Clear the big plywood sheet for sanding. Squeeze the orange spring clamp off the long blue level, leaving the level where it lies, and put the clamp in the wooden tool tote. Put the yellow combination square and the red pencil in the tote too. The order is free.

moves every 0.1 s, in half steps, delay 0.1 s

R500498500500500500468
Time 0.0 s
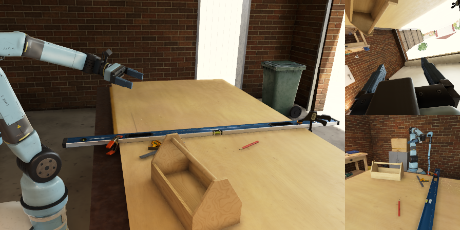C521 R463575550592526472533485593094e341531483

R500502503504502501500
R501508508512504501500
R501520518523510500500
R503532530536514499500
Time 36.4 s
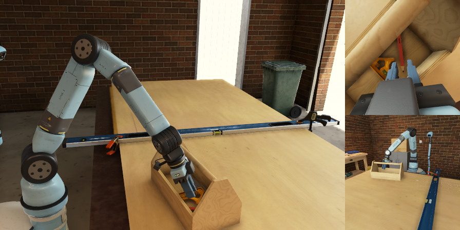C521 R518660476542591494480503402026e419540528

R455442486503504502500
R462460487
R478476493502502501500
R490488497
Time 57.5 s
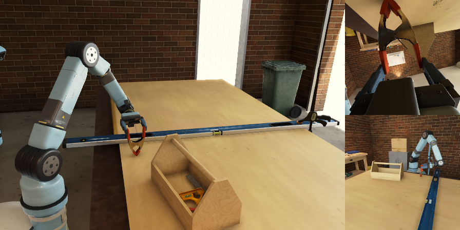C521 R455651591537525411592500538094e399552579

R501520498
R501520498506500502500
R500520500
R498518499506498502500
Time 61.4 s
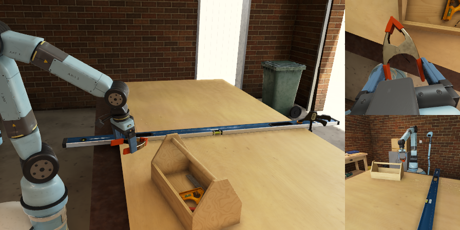C521 R461639509520596519558504418093e352528495

R590562463507540470500
R582554481504530478500
R566542495501518486500
R546526505500508493500
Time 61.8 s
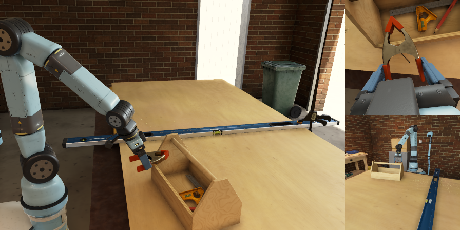C521 R476649505536592517542500409093e368526503

R530516510
R516506509
hold
hold
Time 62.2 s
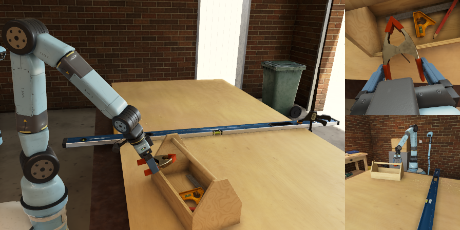C521 R480651506537592516541500409093e374526507

hold
R506500505
R517502510
R534506515
R547510520
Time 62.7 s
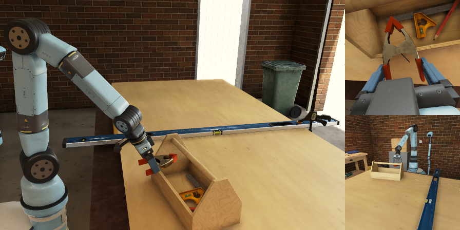C521 R483652508537592516541500409093e379527510

R558516526500500500500
R563518529499500502500
R563520529
R555522526499500502500
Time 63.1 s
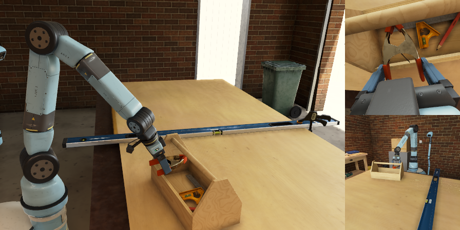C521 R496656513535592516541500409093e394530520

R541526518
R528532513499500502500e552518531
R516536505
R506542505
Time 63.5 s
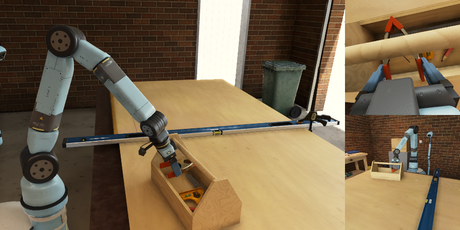C521 R504663517534593515541500409093e405534526

R501542498500500500500
R497540500500500503500
R498534499
R498530499
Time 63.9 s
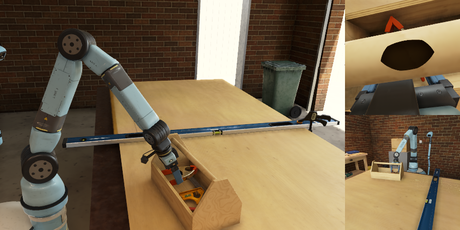C521 R504673517532593515541500409093e413537527

R497524500500500500500
R497518500
R497512500
R498508499500500500500
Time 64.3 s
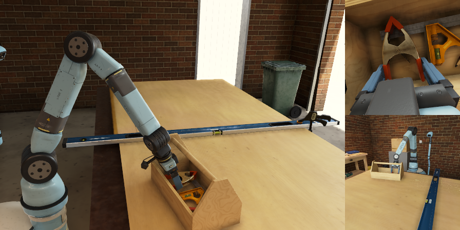C521 R504679517532594515541500409093e417538527

hold
hold
hold
R500496500500500500510
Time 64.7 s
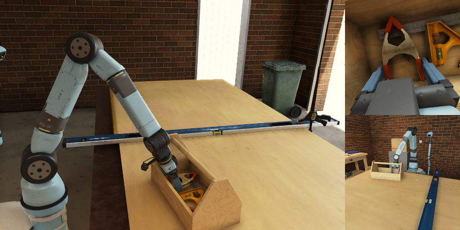C521 R504680517532594515541500409093e417539527

hold
R497494500
R497486500
R496476499
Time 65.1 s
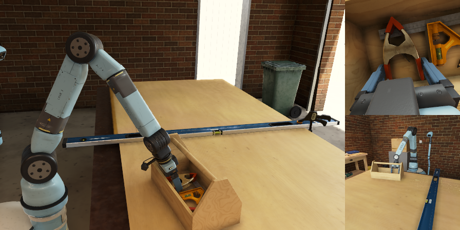C521 R504679517532594515541500409094e417538527

R492464497
R488450493500500497500
R482436491502500494500
R471426486502500494500
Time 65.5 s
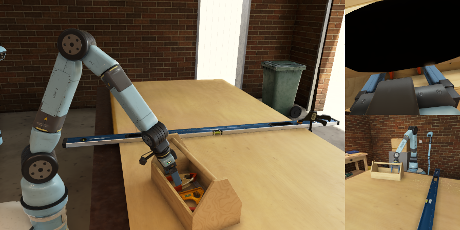C521 R502669516534593515541500409094e407534525

R460420483503500492500
R453416480
R446416475502500497500
R442416474502500497500
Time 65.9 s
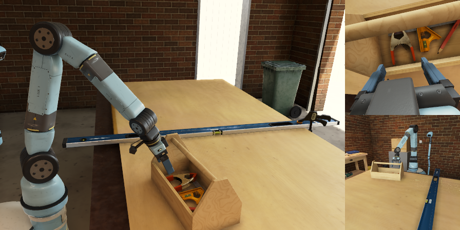C521 R492652512538591517541500409094e385528514

R436414472
R439420475
R448430476
R460444480
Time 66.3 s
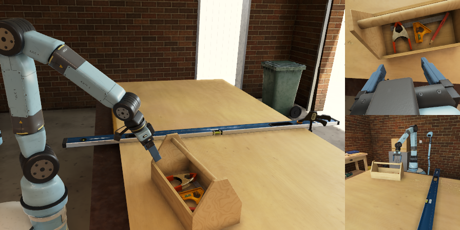C521 R480636506539590517541500409094e361527499

R471460488
R483478492
hold
hold
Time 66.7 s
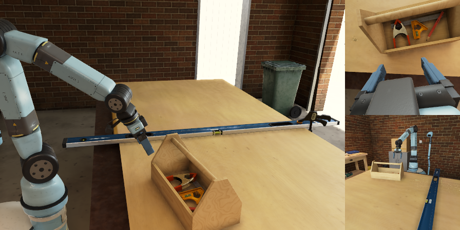C521 R476630504539591517541500409094e353527496

hold
hold
hold
hold
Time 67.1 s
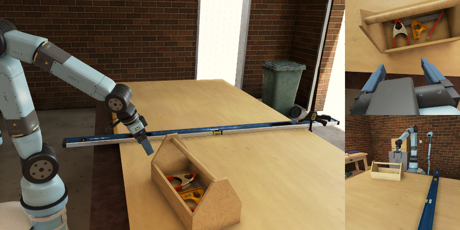C521 R476630504539591517541500409094e354527496

hold
hold
hold
hold
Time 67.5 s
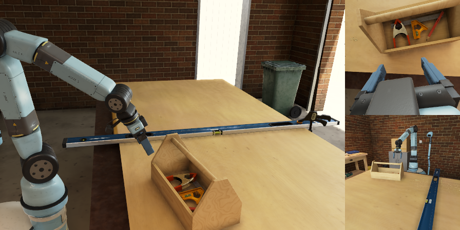C521 R476630504539591517541500409094e354527496

done
